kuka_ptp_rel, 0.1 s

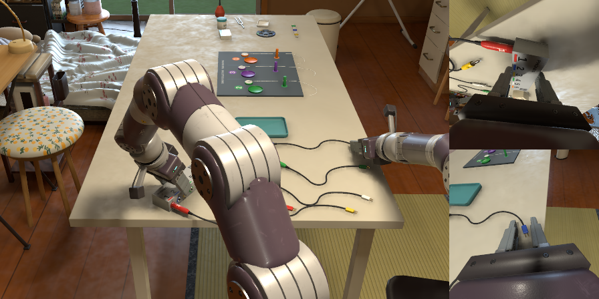R joints -12 92 -12 41 91 13 82, 792 18 778, 77 39 -50, 45 -89 0, 28. L joints 41 40 26 72 46 39 -101, 514 454 796, 45 -20 -87, 41 91 0, 50. Torso joints 590. Camera -361 181 1500, 82 15 -56, 18 -98 0

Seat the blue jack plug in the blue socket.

R: PTP_REL {A1 -0.03, A2 -0.12, A3 0.08, A4 0.17, A5 0.59, A6 -0.03, A7 -0.58}
R: GRIP(27.6)
L: GRIP(39.7)
